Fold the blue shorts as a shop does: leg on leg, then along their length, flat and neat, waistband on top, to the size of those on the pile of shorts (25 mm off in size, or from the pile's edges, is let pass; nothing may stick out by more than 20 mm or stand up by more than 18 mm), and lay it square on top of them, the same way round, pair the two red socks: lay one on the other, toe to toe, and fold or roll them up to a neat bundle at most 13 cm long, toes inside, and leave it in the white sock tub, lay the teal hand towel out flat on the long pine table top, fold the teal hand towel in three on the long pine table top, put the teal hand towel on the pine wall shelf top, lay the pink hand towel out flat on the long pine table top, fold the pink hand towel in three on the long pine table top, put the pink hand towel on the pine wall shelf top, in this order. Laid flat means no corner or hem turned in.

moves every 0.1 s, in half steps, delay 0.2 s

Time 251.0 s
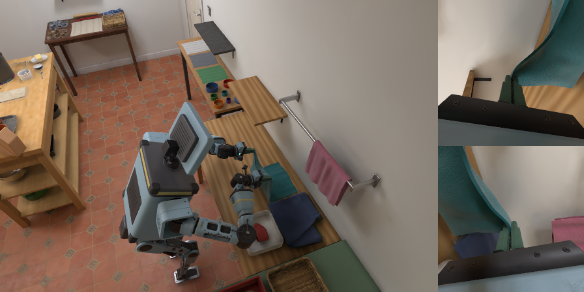C547 R559838496589534531532406511004e516827402 L540835548589535530467594488002e449837592

hold
hold
hold
B495500500
B482500500
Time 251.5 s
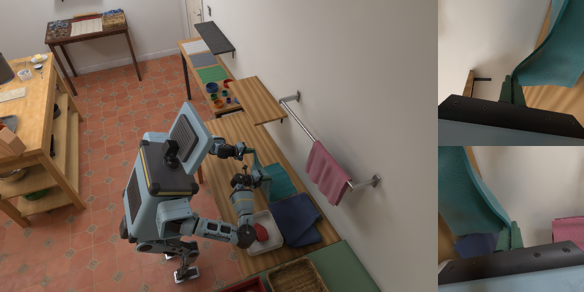C547 R559838496589534531533406511004e516827402 L540835548589535530467594488002e449837592

B466500499
B454500499
B450500499
B455501499
B468501499
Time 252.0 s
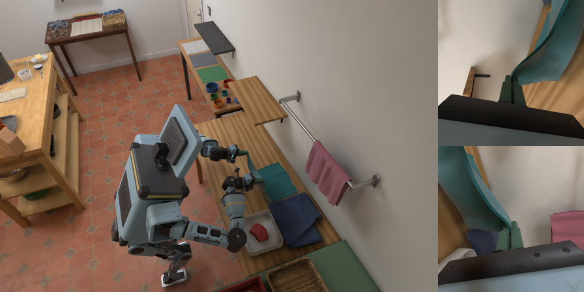C547 R542838489589534530532406511004e498827396 L523834541589534530468594489002e432837585

B485500500
hold
R508506502499500502500
hold
hold
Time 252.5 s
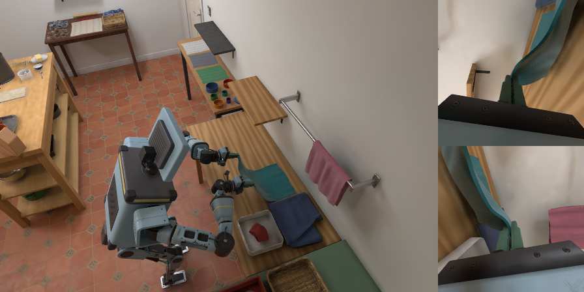C547 R534839486589535530533406511004e490827393 L516835538589535530467594488002e424837583

hold
hold
hold
hold
hold
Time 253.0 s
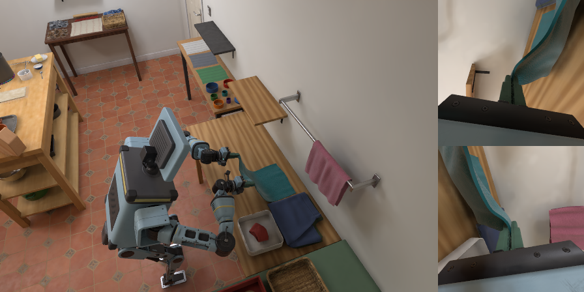C547 R534838486589535530533406511004e490827393 L515835538589535530467594489002e424837583

hold
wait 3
R495508497 L494508499499500502500
R491516495499500502500 L488518498
R486526493498500504500 L480526496498500504500
R481530492499500506500 L476532494499500506500
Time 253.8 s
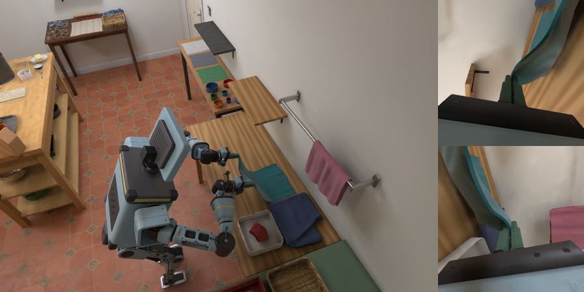C547 R533840486589535530533406511004e490828392 L514836538589535530467594488002e423838583

R480534492499500506500 L474536493499500506500
R482532491498500504500 L476536494499498506500
R482532491498500504500 L476536494
R480534492497500505500 L474534493497500505500
R480534492497500505500 L473536495497500505500
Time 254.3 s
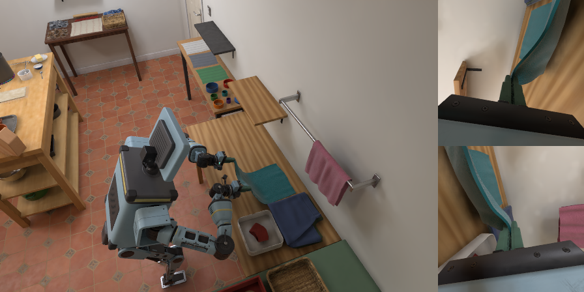C547 R527850483587540530538408513004e488832391 L506846536587540530463592487002e420843584

R480532492497500505500 L475536496499500506500
R480532492500500504500e495508493 L476536494499500506500
R479534493500500504500 L476534494497500505500
R479534493497500505500 L476536494
R477532492497500505500 L476536494500500504500
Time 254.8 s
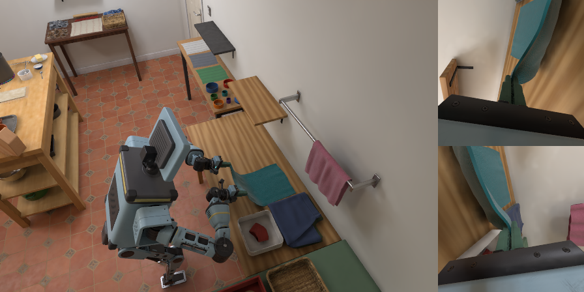C547 R522858482585543529541410514004e487835389 L500855535585544529458590485002e415847584

R477530492498500504500 L474536493499500506500e489510503
R478532491498500504500 L474536493497500505500
R478532491500500504500 L476536494497500505500
R477532492499500506500 L476536494499500506500
R475532491497500505500 L476536494
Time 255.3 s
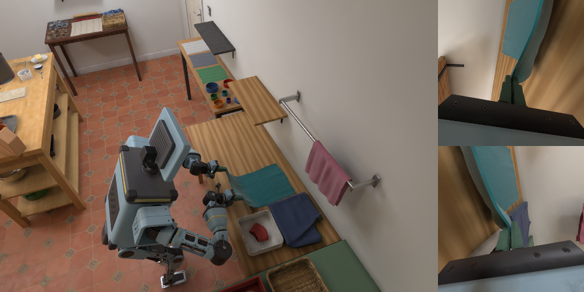C547 R516866479583547529545412515004e485840388 L493865534583548528455588484002e411851585

R477532492498500504500 L476536494498500504500
R478532491498500504500 L476536494497500505500
R478532491498500504500e494508495 L477538492499500506500
R477534492497500505500 L477536492500500504500
R477534492 L479536493498500504500
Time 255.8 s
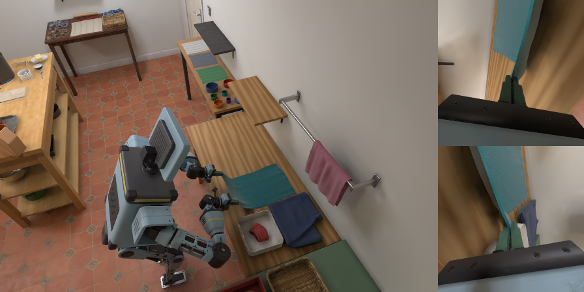C547 R509875477581551528548414517004e482844386 L487875532581552528451586483002e407856584

R477536492500500504500 L479538493497500505500
R480536492500500504500 L479538493
R480536492498500504500 L479536493498500504500
R479538493497500505500 L477538492498500504500e489510499
R480536494 L479538493500500504500
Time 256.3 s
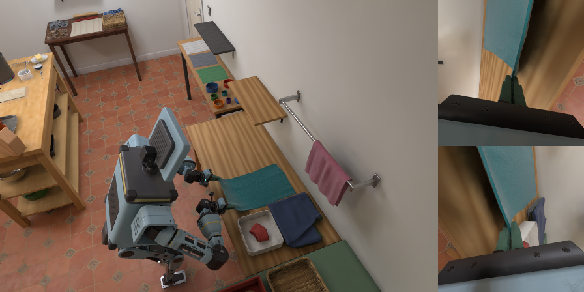C547 R502886475579555527552416518004e480848385 L480886530579555527448584482002e402860584

R481538492498500504500 L481536492499500506500
R483532493e494508499 L483530493
R487524495499500502500 L487522495
R494512499 L492512498499500502500
L498504499
